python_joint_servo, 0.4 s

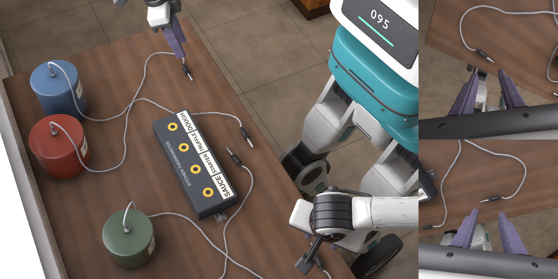R joints 107 71 -111 97 -72 93 57, 389 -386 115, -22 14 -96, -55 -84 0, 42. L joints 114 44 -125 94 -57 77 69, 430 227 115, -25 -15 -96, 51 -86 0, 42. Torso joints 341. Camera 849 465 1110, -30 -47 -83, -83 55 -1
right.servo_j([1.860, 1.240, -1.934, 1.688, -1.264, 1.617, 1.002])
right.gripper.move(0.042)
left.servo_j([1.988, 0.768, -2.176, 1.645, -0.995, 1.351, 1.197])
left.gripper.move(0.042)
torso.move(0.341)

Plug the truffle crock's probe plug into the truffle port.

right.servo_j([1.830, 1.460, -1.955, 1.779, -1.242, 1.408, 1.653])
left.servo_j([1.895, 0.982, -2.155, 1.748, -1.075, 1.151, 1.741])
torso.move(0.342)
